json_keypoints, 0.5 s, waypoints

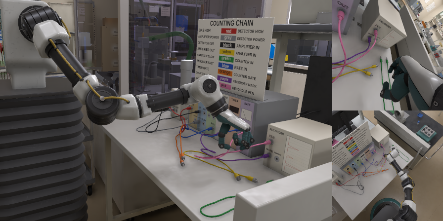R 495 -596 909, -9 -14 -99, 83 -56 1, 16, tips 17 25 106, 17 68 108, 7 43 74, -10 40 66, -21 39 59. Base. Camera -116 -1188 1266, 49 83 -27, 86 -50 3
{"arm": {"points": [505.4, -579.3, 1027.0, 480.4, -586.2, 908.5, 509.8, -606.3, 908.8], "thumb": [17.0, 25.1, 106.1], "index": [17.3, 68.3, 107.7], "middle": [6.6, 43.3, 73.9], "ring": [-10.0, 40.2, 65.9], "little": [-21.0, 39.1, 59.3]}, "base": [0.0, 0.0, 0.000]}

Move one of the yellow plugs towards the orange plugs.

{"arm": {"points": [502.5, -577.4, 1024.4, 473.6, -597.2, 908.3, 505.9, -612.7, 908.4], "thumb": [17.0, 25.0, 106.1], "index": [17.3, 68.4, 107.7], "middle": [6.6, 43.3, 74.0], "ring": [-10.1, 40.2, 65.7], "little": [-21.4, 39.1, 58.6]}}
